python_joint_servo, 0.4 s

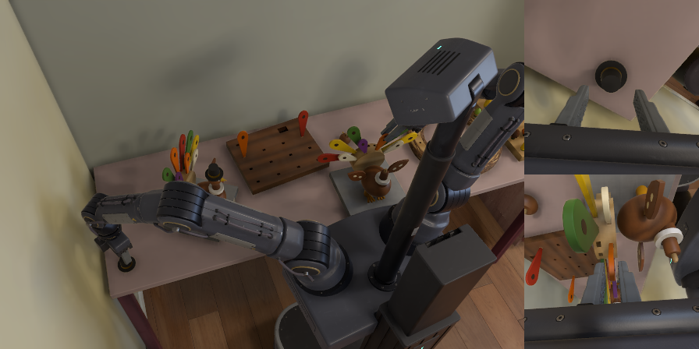R joints -1 1 -22 123 19 59 -114, 328 -222 218, 9 57 -82, -99 15 0, 16. L joints 57 38 8 71 -20 57 68, 367 634 76, 0 0 -100, -94 -35 0, 56. Torso joints 526. Base. Camera -413 538 1318, 55 -25 -79, -42 -91 0
right.servo_j([-0.009, 0.012, -0.386, 2.139, 0.325, 1.028, -1.985])
right.gripper.move(0.016)
left.servo_j([0.993, 0.658, 0.132, 1.238, -0.354, 0.998, 1.180])
left.gripper.move(0.056)
torso.move(0.526)
base.move(0.000, 0.000, 0.000)

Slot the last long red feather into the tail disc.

right.servo_j([-0.041, -0.006, -0.348, 2.016, 0.252, 1.130, -1.854])
right.gripper.move(0.024)
left.servo_j([0.993, 0.659, 0.132, 1.237, -0.354, 0.999, 1.181])
